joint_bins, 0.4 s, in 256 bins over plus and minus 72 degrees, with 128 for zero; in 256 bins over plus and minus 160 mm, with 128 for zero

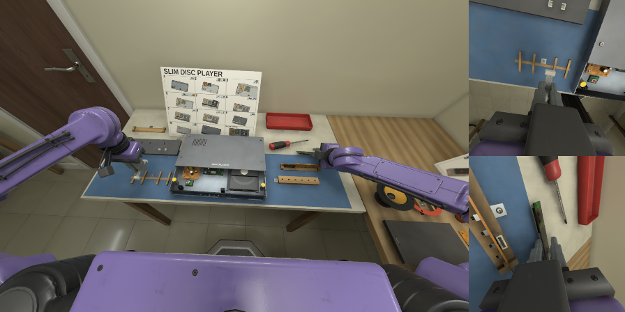R joints 115 77 42 120 -128 -49 -8, 541 -348 25, 67 -2 -74, 74 -2 67, 18. L joints 101 88 83 128 -50 -113 75, 385 345 113, 0 0 -100, -3 -100 0, 11. Torso joints 664. Base. Head 2 55. Camera 122 3 589, 57 2 -82, 4 -100 0

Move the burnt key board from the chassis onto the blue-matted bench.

130 130 128 130 131 125 126 48 128 128 128 128 128 128 128 0 128 128 128 128 128 128
